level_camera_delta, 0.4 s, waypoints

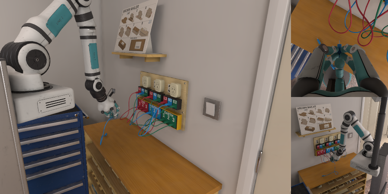R -187 400 1032, 30 85 44, 20 40 -90, 16, tips 0 -18 147, 17 -5 147, 4 7 144, 12 -17 93, -10 -2 144. Camera 593, 0 26 97, 100 -2 0

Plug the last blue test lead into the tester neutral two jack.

R560447457508545499497i500500500m493495495r500500500l508504495
